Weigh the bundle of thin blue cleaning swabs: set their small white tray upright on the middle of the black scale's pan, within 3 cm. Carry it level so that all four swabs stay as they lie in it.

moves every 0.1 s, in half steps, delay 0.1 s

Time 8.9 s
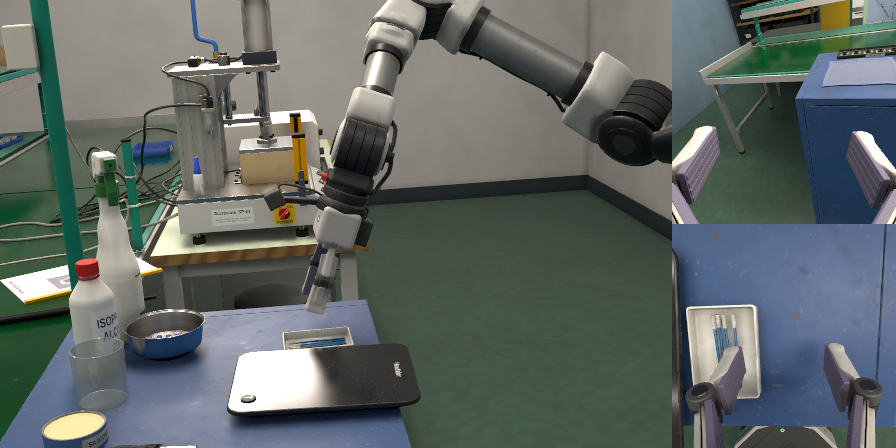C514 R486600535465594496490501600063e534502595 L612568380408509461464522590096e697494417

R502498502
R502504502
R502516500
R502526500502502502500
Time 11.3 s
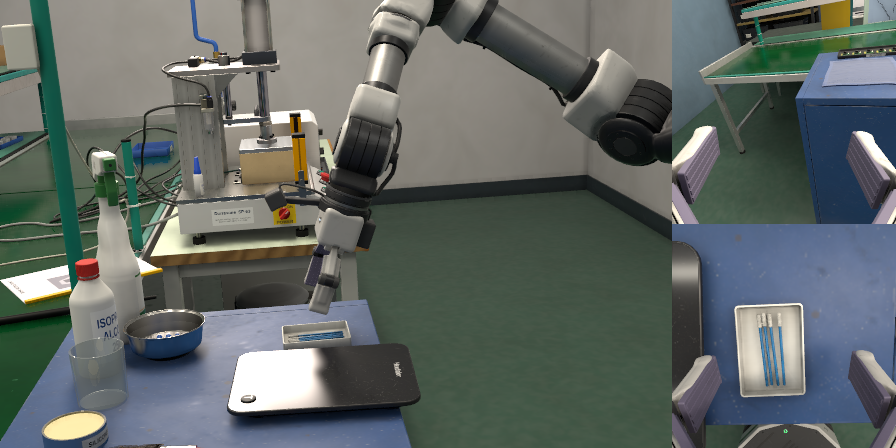C514 R487599528464593498491498600096e535496581 L613568380408509461463522590096e697494417

hold
hold
hold
hold
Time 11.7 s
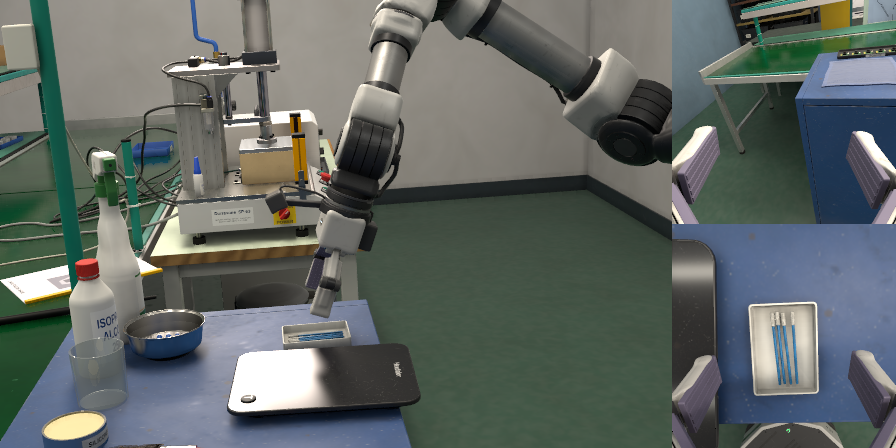C514 R487599527465593498491499600096e536495579 L613568380408509461464522590096e697493417

R500512502498500500495
R500526502498498500489
R500540504
R502544502498500502495
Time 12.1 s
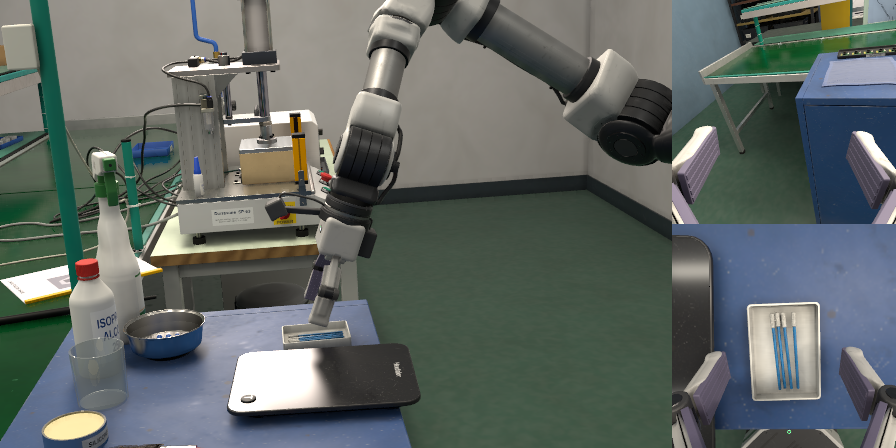C514 R487604527465594497490500600085e534498578 L613568380408509461464522590096e697494417

R502536502498500502500
R504522502
R502508500
hold
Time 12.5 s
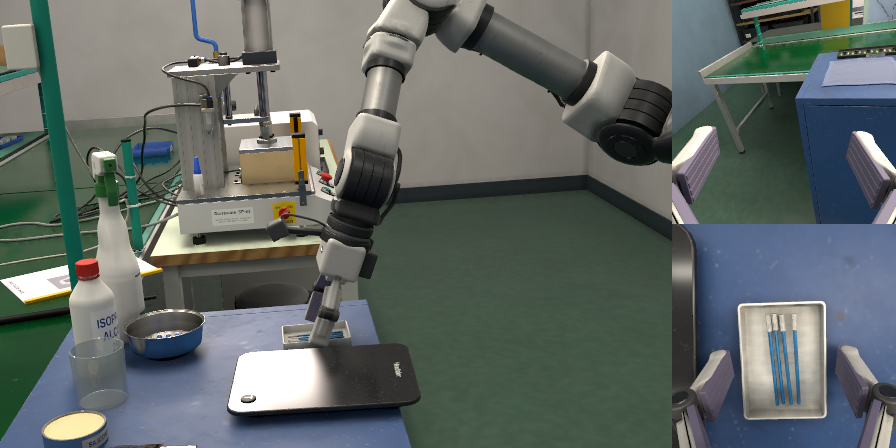C514 R487609527464593496490501600080e532501577 L612568380408509461464522590096e697494417

hold
R502498502500500500483
hold
hold
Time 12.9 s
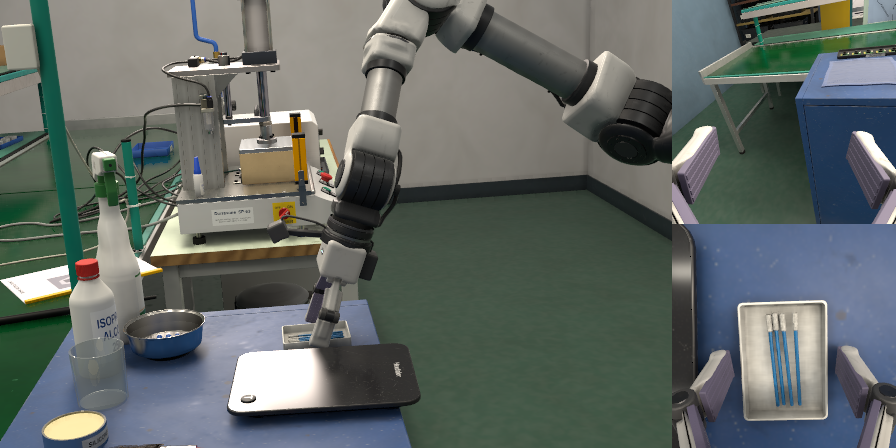C514 R487609527464593496490501600067e532501577 L613568380408509461464522590096e697494417

hold
hold
hold
R502492500
R502484500
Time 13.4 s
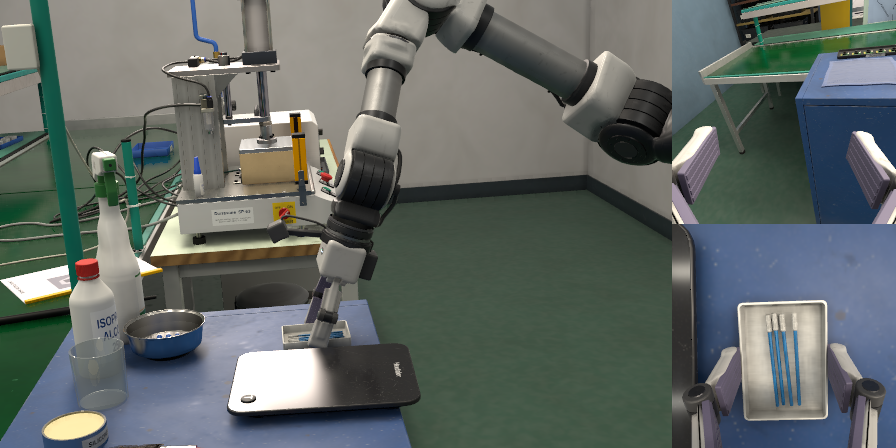C514 R487609527464593496490500600066e532500577 L613568380408509461464522590096e697494417

R504468496
R507458488500498500500
R511454467500494500500
R514458445500490500500
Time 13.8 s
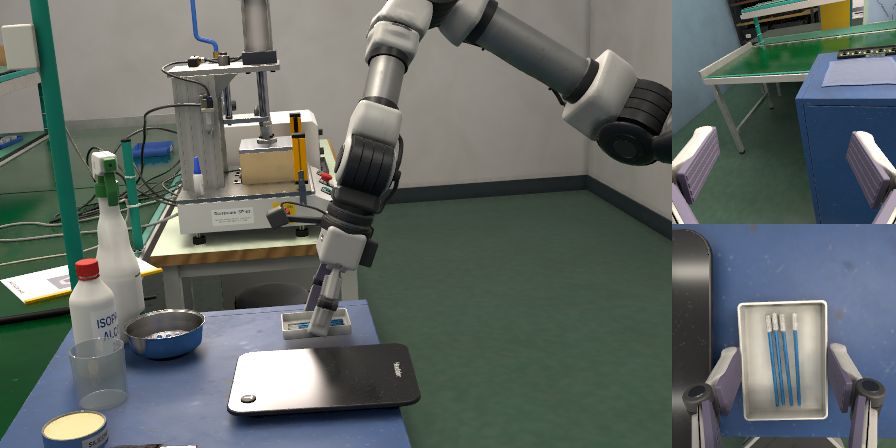C514 R487602524464593496489501599066e535496576 L613568380408509461463522590096e697494417

R518470425500488500500
R520482415500488500500
R521494409500488500500
R521500411498486500500
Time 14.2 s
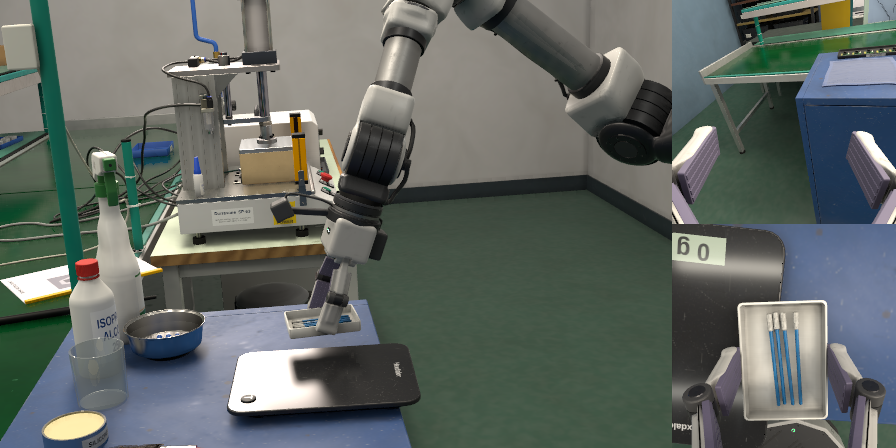C514 R490598508465593494481500598066e541490556 L613568380408509461463522590096e697493417

R520504417498486500500
R518508427498488500500
R515512439
R512514453498496500500
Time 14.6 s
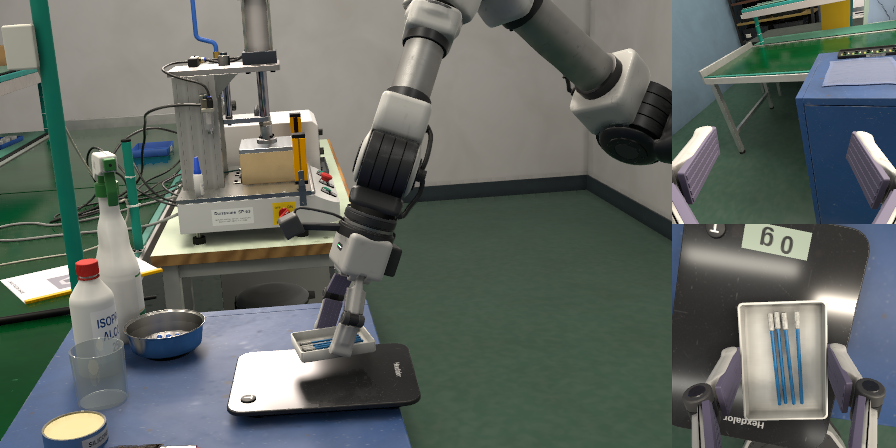C514 R494600493465593491474500597066e547491540 L613568380408509461463522590096e697493417

R508514473
R505512488
R502508498
hold
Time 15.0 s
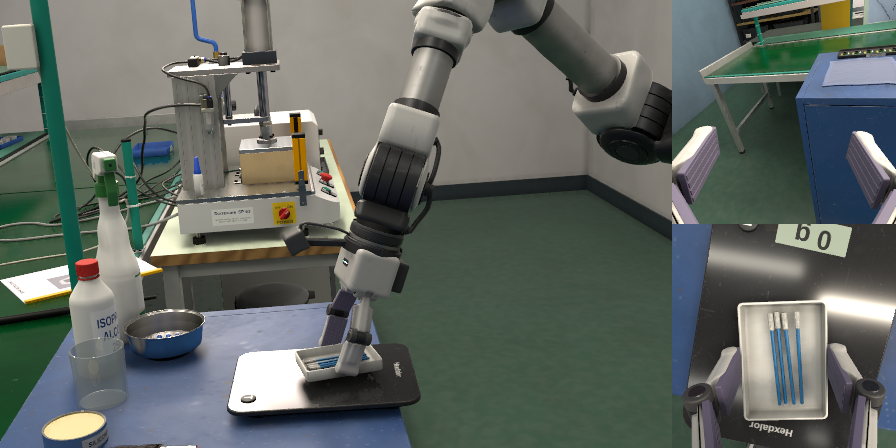C514 R495602489465593490473500596066e548493535 L613568380408509461463522590096e697493417

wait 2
R502500502
R502504502
R502508502
R502508502
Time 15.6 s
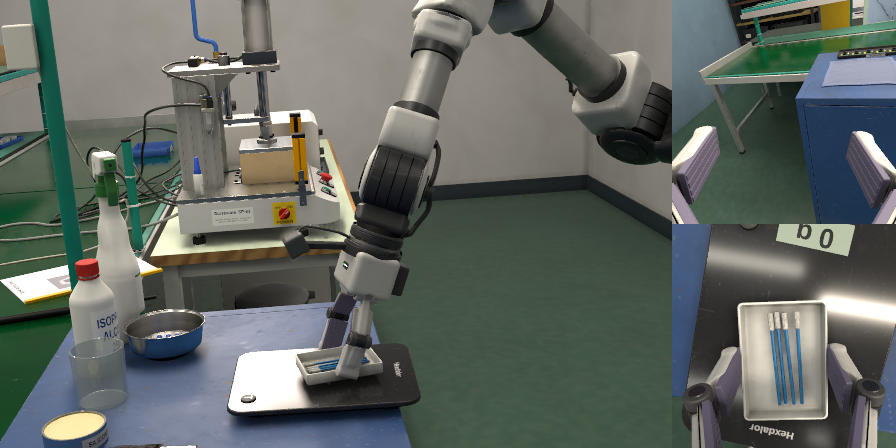C514 R495604489465593490473500596066e547493534 L613568380408509461464522590096e697493417

R502508502 L502498502
R502506504
R502506504
R502504504
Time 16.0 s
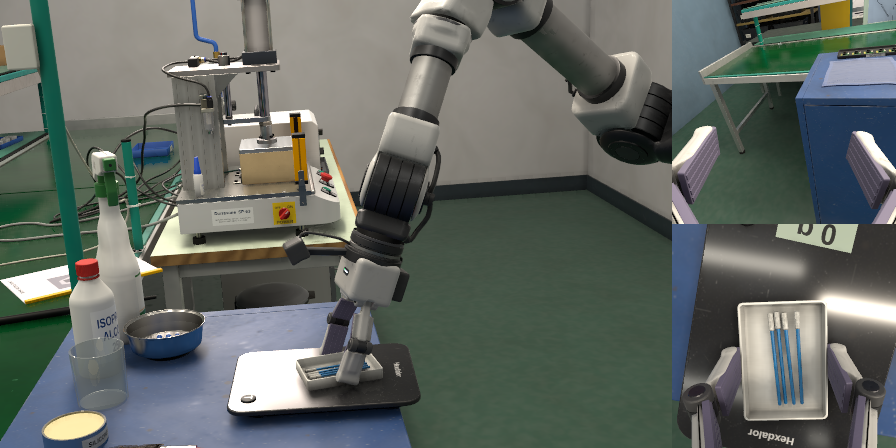C514 R494605489465593490473500596066e547494534 L613568380408509461464522590096e697493417

R502498502
hold
hold
hold
